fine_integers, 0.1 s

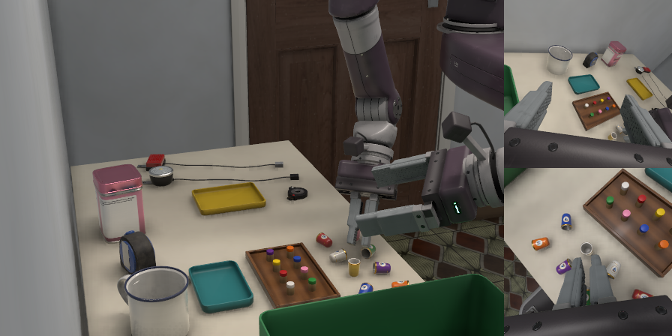R 350 -11 850, 33 47 -82, 82 -57 0, 12. L 416 177 1013, 72 -60 -36, -56 -80 22, 94. Camera 779 911 1394, -24 -89 -38, -96 27 -2
35041,-1108,84958,-24449,-12719,-7769,1188,41575,17672,101312,21754,-5142,13754,9400

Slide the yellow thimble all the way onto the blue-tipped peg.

34987,-1050,84780,-24443,-12726,-7783,1188,41601,17673,101305,21754,-5152,13765,9400
